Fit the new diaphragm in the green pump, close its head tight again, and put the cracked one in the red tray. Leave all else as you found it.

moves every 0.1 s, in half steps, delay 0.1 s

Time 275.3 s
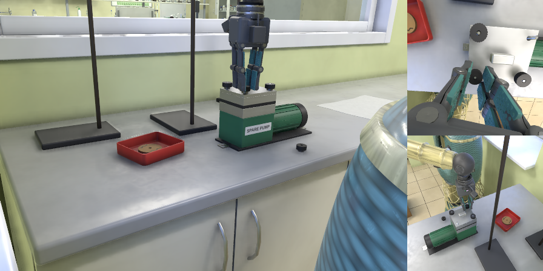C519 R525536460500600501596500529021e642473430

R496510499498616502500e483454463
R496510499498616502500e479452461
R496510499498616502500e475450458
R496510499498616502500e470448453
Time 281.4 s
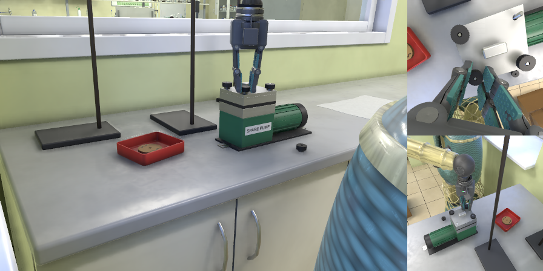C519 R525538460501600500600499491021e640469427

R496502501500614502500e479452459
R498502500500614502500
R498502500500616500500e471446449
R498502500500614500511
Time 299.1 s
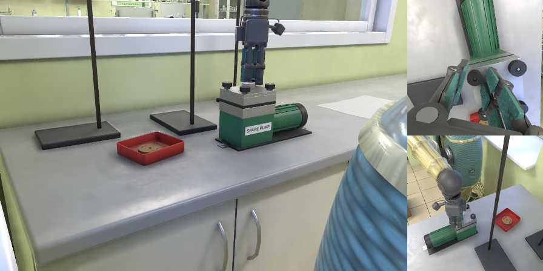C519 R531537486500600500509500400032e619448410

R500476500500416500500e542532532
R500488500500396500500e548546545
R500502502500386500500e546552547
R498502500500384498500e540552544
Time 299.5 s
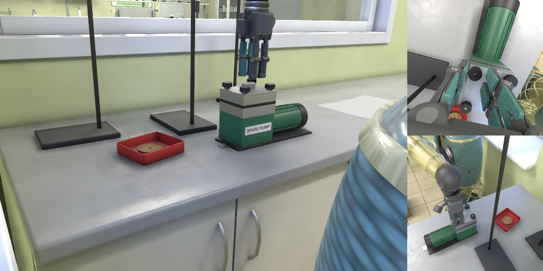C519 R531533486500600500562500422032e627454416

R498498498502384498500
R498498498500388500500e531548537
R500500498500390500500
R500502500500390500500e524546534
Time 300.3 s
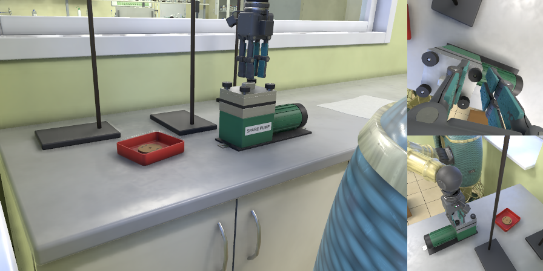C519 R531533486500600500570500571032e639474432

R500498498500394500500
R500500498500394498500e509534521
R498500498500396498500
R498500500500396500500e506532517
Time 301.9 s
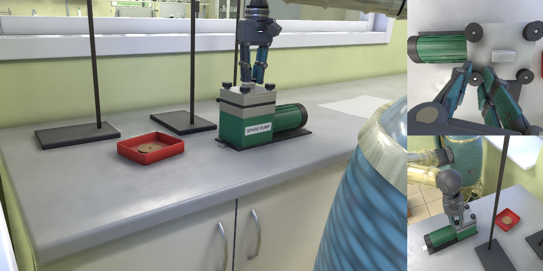C519 R531537486500600500404500470021e644496444

R500500500500564500500
R500500500498594500500e497480490
R500500500498606502500
R500500500500604502500e497478490
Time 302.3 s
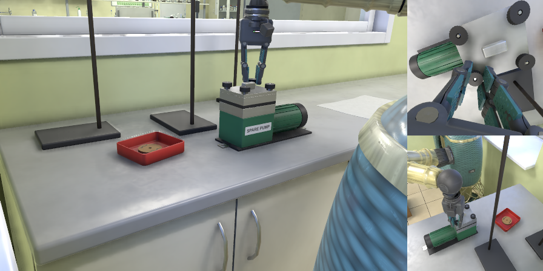C519 R531537486500600500401500511021e644493443

R500500500500604500500
R500500500500604502500e496476487
R498500500500604502500
R498500500500606502500e496474485
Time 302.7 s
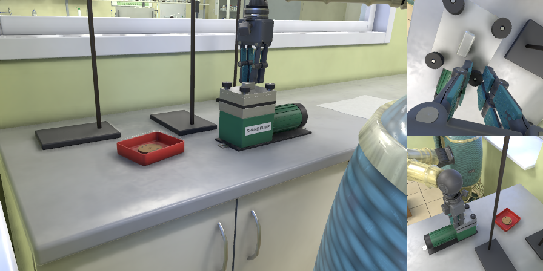C519 R531537486500600500438500578021e643488440

R498500500500608502500
R498500500500608502500e494472483
R498500500500608502500
R498500500500608502500e491468481
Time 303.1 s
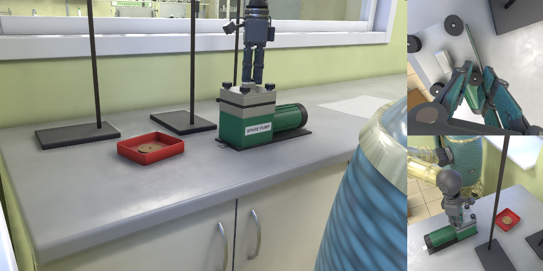C519 R531537486500600500513500599021e642482437

R498500500500610502500
R498502500500610502500e487464476
R498502500498608500500
R498502500498610502500e481462475
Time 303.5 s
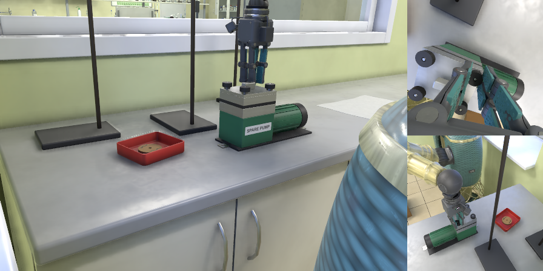C519 R531537486500600500581500559021e639474432

R498502500500614502500
R498502500500614502500e476458468
R498502500500614500500
R498502500500614500500e468454465
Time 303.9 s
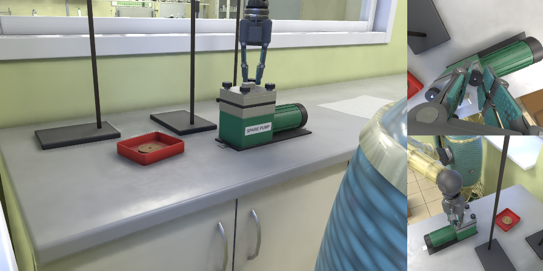C519 R531537486500600500598500479021e634465425

R498502500500616500500
R498502500500618502500e455450457
R498502500500620500511e450452453
R498502500500588500500
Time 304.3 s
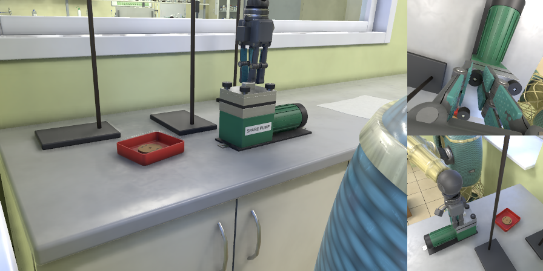C519 R531537486500600500547500412021e626454417

R498502500500540500500
hold
hold
R498490498500480500500
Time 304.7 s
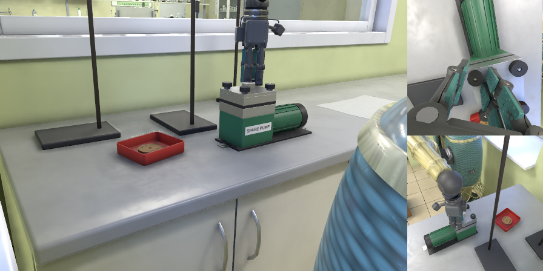C519 R531538486500600500508500400032e621449412

R498474498500450500500e528518516
R500474500500420500500e540532530
R500488500502398500500e545542541
R498500500502386500500e544548544
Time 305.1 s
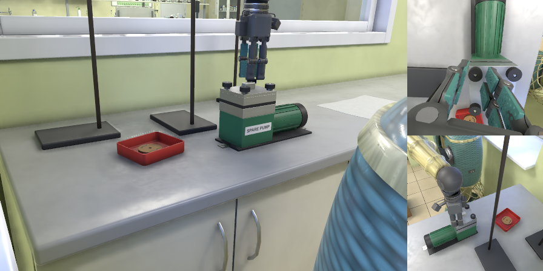C519 R531534486500600500541500409032e626453415

R500500500500384498500e538550544
R500500498500386498500
R500500500500388500500e529548536
R498500498500388500500
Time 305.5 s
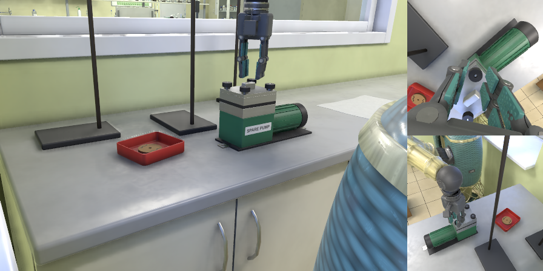C519 R531534486500600500596500471032e634463424

R500500500500390500500e522546533
R500498500500390498500
R500500500500390498500e516542528
R498498498502390500500
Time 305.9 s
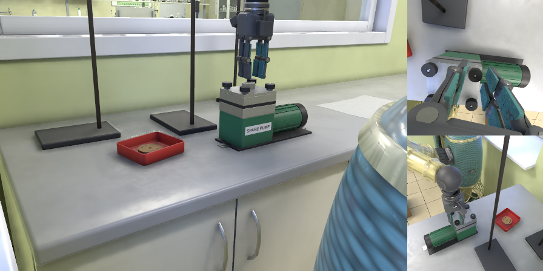C519 R531534486500600500586500552032e639472431

R500500498500392500500e513538524
R500500498500392500500
R498500500500394498500e507534521
R498500500502394498500
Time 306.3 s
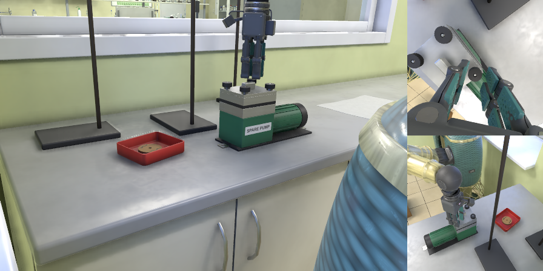C519 R531534486500600500521500598032e642480436

R500500498500396500500e508530517
R500498498500396500500
R500500500500396498500e504528515
R498500500502394498500
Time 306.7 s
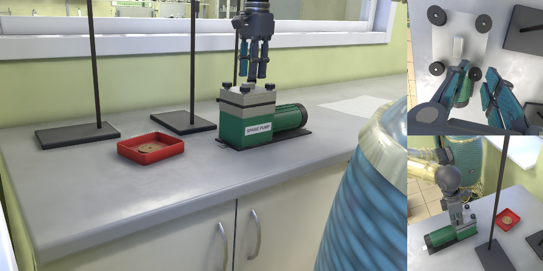C519 R532534486500600500446500584032e643487440

R500500498500394500500e504528515
R500498498500394500500
R500506500500398498500e502526514
R498518498502410498500
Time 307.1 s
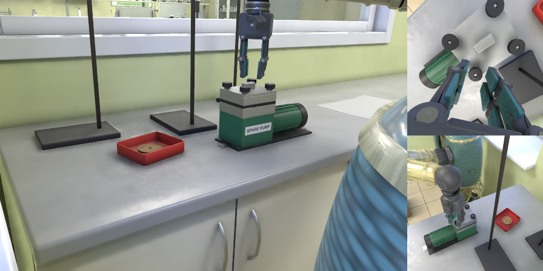C519 R532534486500600500402500520032e644492443

R498526498500434500468
R500516500500466500500
hold
R500500500
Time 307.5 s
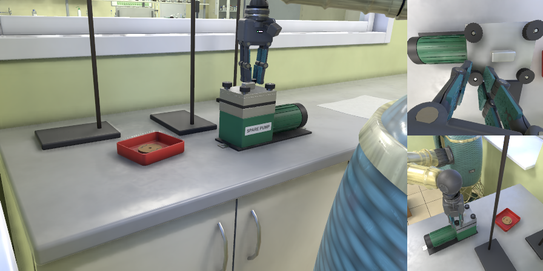C519 R531537486500600500404500470021e644496445

hold
hold
R500500500500544500500e500498498
R500500500500588502500
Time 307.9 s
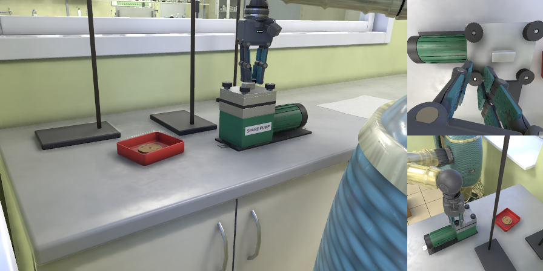C519 R531537486500600500404500474021e644496445

R500500500500604502500
R500500500500604502500e497478490
R500500500500604502500
R500500500500604502500
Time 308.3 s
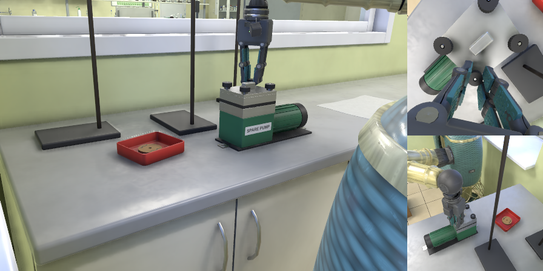C519 R531537486501600500412500548021e644492443

R500500500500604502500e498478488
R498502500500606502500
R498502500500608502500e498476486
R498502500500608502500
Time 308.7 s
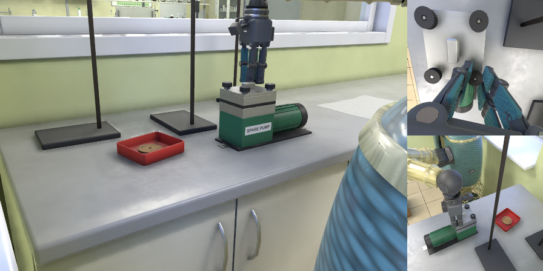C519 R531537486500600500472500596021e643487440

R498502500500608502500e494472483
R498502500500608502500
R498502500500610502500e493468481
R498502500500608502500
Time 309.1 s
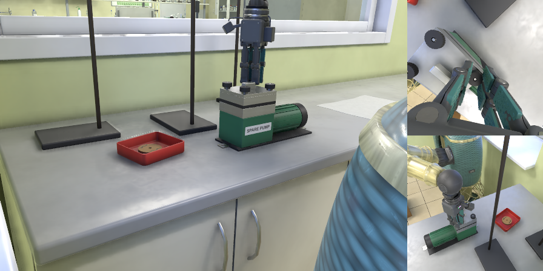C519 R531537486500600500551500586021e641480436

R498502500500608502500e489466478
R498502500500608502500
R498502500500610502500e483462473
R498502500500610502500
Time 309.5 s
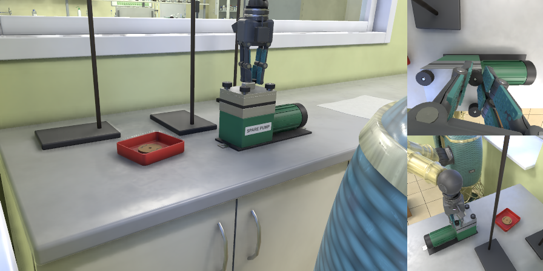C519 R531537486500600500598500522021e638472431

R498502500498610502500e478458471
R498502500500612502500
R498504500500614500500e468454465
R498504500500614500500
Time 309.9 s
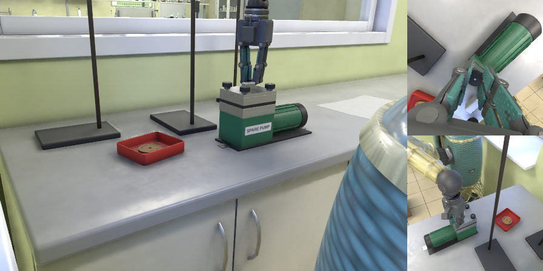C519 R531537486500600500581500442021e633462424

R498504498500614500500e459454458
R498504498500612500511
R498504500500576500500
R498504500500528500500
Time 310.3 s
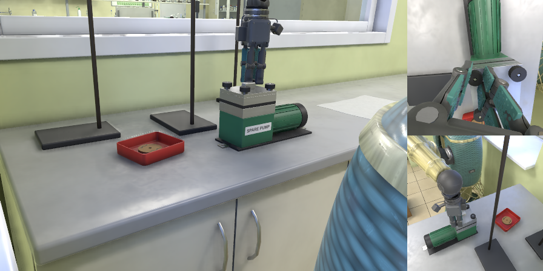C519 R531537486500600500514500401024e624452415

R500500500
R500496498500496500500
R498484498500472500500e516512512
R498472500500440500500e531524522
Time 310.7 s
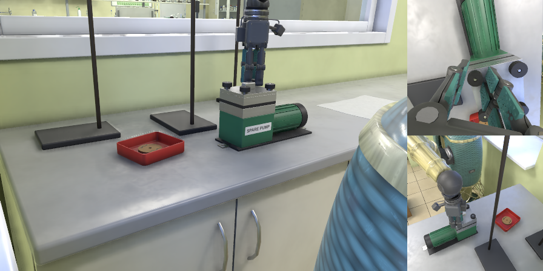C519 R531537486500600500511500401032e622451413

R502478502500412500500e538536532
R500492500500396500500e541544540
R498498498502386498500e538550544
R498500498502384498500
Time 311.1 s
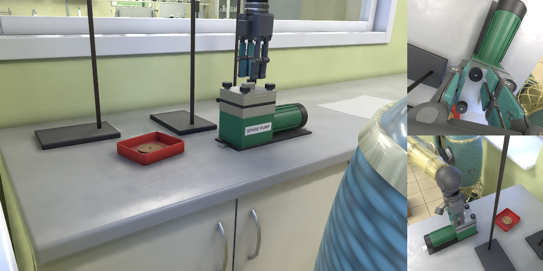C519 R531534486500600500572500430032e630458420

R500500498500386500500e529548536
R498500500500388500500
R500500500500390500500e522546533
R500500498500390498500
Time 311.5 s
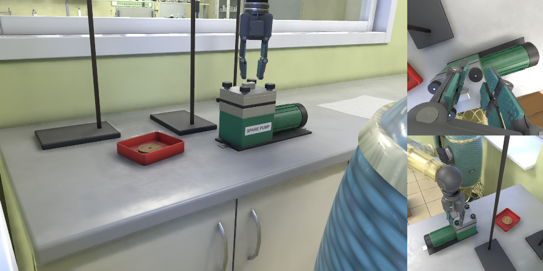C519 R531534486500600500600500508032e637468427

R500500500500390498500e516542528
R498498500500390500500
R500500500500390500500e515538524
R500500498502392500500
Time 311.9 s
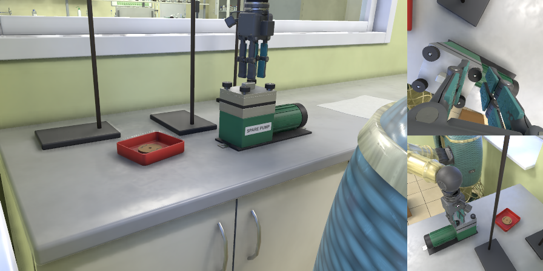C519 R531534486500600500561500580032e640477433

R500500498502396498500e509534519
R498500498500396498500
R498500500500394498500e505532519
R500498500500394500500
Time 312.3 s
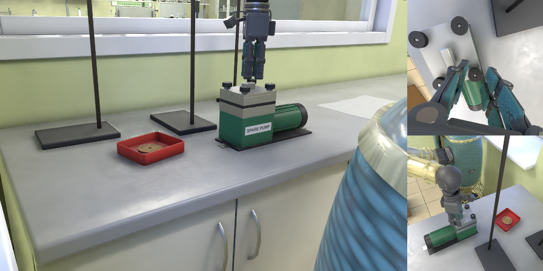C519 R531534486500600500486500599032e642484438

R500498498500394500500e506530517
R498500498502394500500
R500502500502394498500
R500498500500396498500e500524514
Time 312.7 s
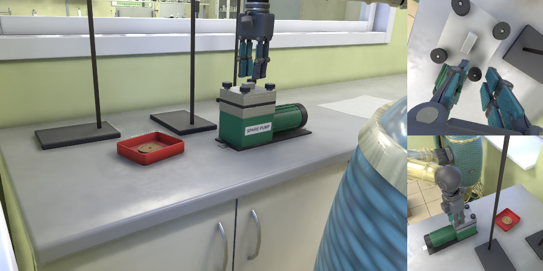C519 R531534486500600500419499559032e643490441

R498498498500394498500
R500510498500402498500e502528512
R500524498500414500468e506530513
R500524500500444500500e505522509
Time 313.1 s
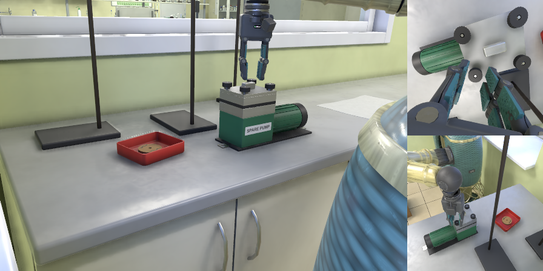C519 R531535486500600500401500488032e644495444

R498512500500476500500
hold
hold
R500502500500528500500
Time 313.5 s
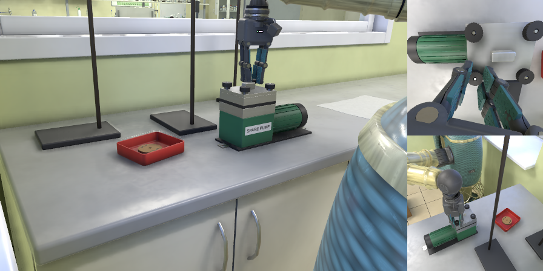C519 R531537486500600500404500470021e644498445

R500502500500570500500
R500502500500596500500e499482492
R500502500500604502500
R500502500500604502500
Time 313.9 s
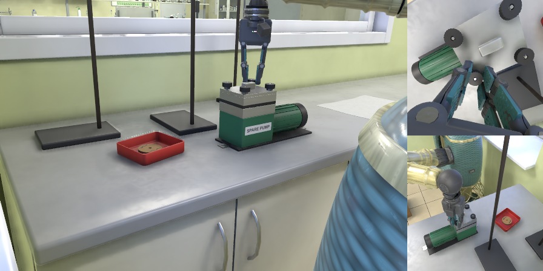C519 R531537486500600500403500522021e644495444

R500502500500604502500e499480490
R498502500500606502500
R498502500500604502500
R498504500500604502500e498478488
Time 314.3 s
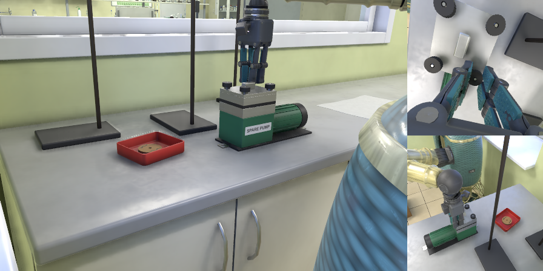C519 R531537486500600500447500585021e643490441

R498504500500604502500
R498504500500606502500e496476485
R498504500500608502500
R498504500500610502500e493470481
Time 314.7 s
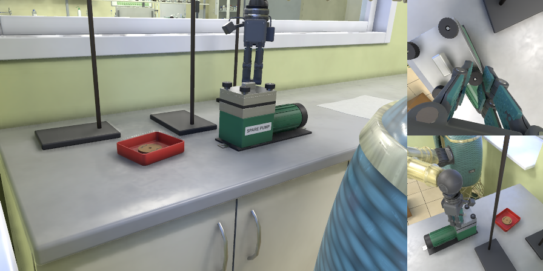C519 R531537486500600500523500597021e642484438

R498504500498608502500
R498504500498608502500e491468481
R498504500500608502500
R498504500500608502500e487464478
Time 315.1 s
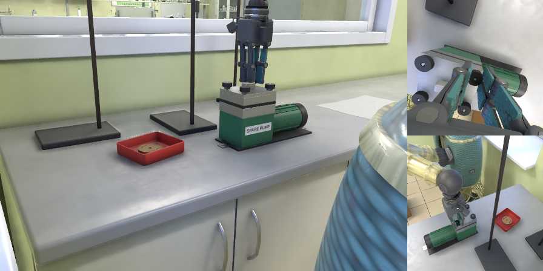C519 R531537486500600500586500551021e640477434

R498504500500610502500
R498504500500610502500e482462473
R498504500500612502500
R498504500500614502500e474456468
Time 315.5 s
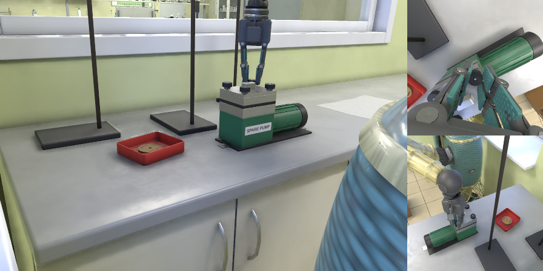C519 R531537486500600500596500471021e636468428

R498504500500612502500
R498506500500614502500e465454463
R498506500500618500500
R498506500500622500500e450448453
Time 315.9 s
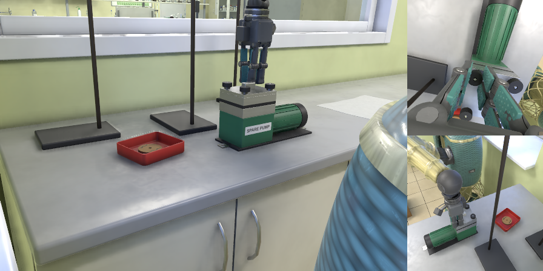C519 R531537486500600500541500409021e630458420

R496506497500622500500
R498504500500600500500e449460459
R498504500500558500500
hold
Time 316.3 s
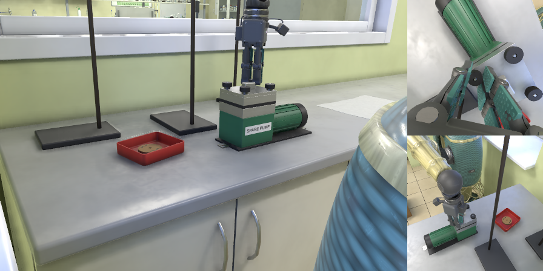C519 R531537486500600500469500405021e620448411

hold
R498504498500506500511
hold
hold
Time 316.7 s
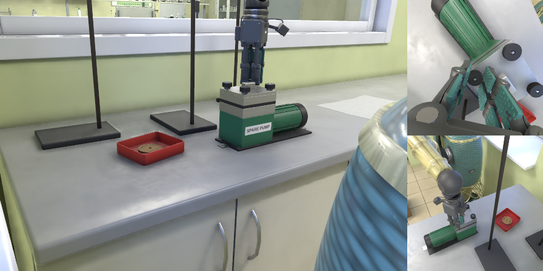C519 R531538486501600500466500406032e618447410

hold
R498496500
R498480500
R500460498500498500500
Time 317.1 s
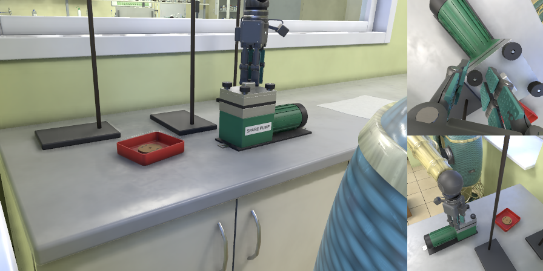C519 R531537486500600500464500407032e618447410

R503438490500482500500e521496491
R507424481500464500500e540500491
R522426455500444500500e563500482
R535434422500430500540e589502472
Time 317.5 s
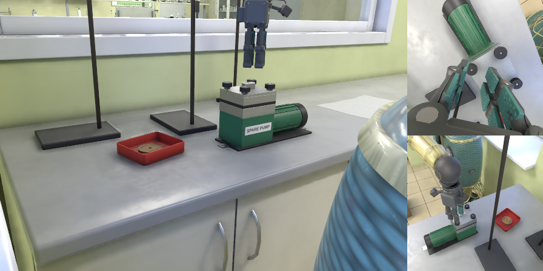C519 R532524483500600500482500402032e622446407

R544450401500424500540e601510472
R547466397500422500540e604518478
R538480416498422498540e590528492
R529488439498426498540e568534507
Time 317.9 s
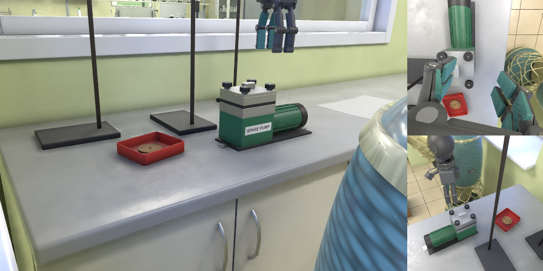C519 R542514463499600501538501407079e643448401

R515496466498452498500e539526509
R504500486498482500500e511510506
hold
R498500500
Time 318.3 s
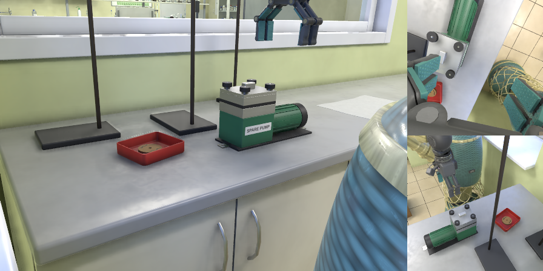C519 R545513457500600500563501423112e653453402

hold
hold
hold
hold
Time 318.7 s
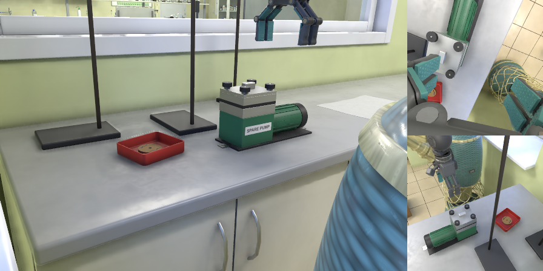C519 R545513457500600500563500422112e653453402

hold
hold
hold
hold
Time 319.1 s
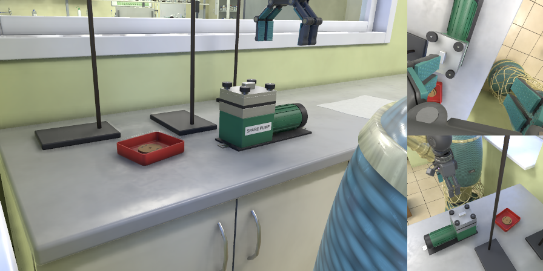C519 R545513457500600500563500422112e653453402

hold
